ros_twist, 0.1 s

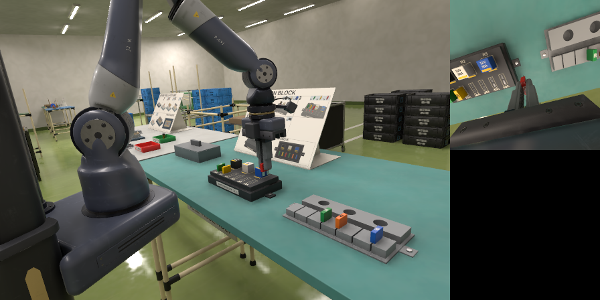R 301 -277 956, -1 -2 -100, -40 -92 2, 7. Base. Camera -303 -529 1173, 83 50 -25, 50 -86 -9

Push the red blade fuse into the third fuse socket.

twist: {linear: {x: 0.097, y: 0.223, z: -0.001}, angular: {x: 0.00, y: 0.00, z: 0.00}}
gripper: {position: 0.000}
cmd_vel: {linear: {x: 0.000, y: 0.000}, angular: {z: 0.00}}
